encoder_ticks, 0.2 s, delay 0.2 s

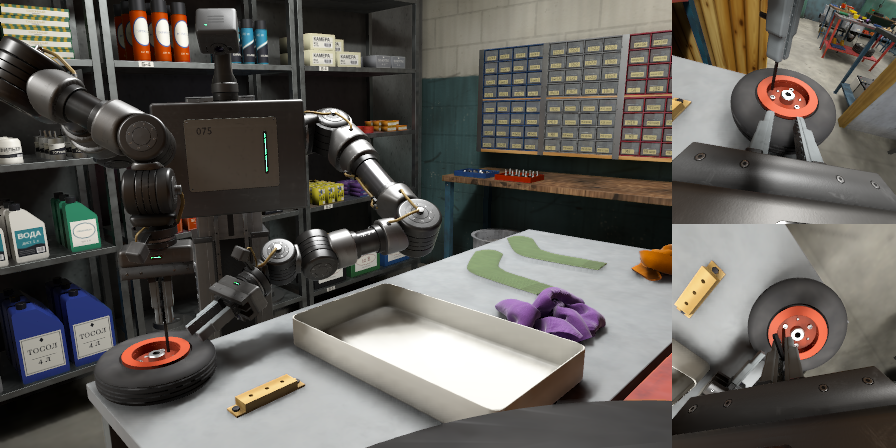R joints 113 19 -126 101 -59 17 -6, 533 -176 124, 0 0 -100, -6 -100 0, 4. L joints 58 19 -94 110 -4 -35 -116, 477 -122 65, 41 -82 -40, -89 -45 0, 28. Torso joints 698. Base. Camera 1403 -138 460, -93 28 -23, 30 95 -3
3339,2259,617,3198,1381,2239,1974,4,2707,2268,977,3295,2007,1651,733,28,698,0,0,2048

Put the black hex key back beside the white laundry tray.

3355,2235,628,3208,1382,2253,1902,0,2698,2301,988,3328,2047,1669,697,28,699,0,0,2048
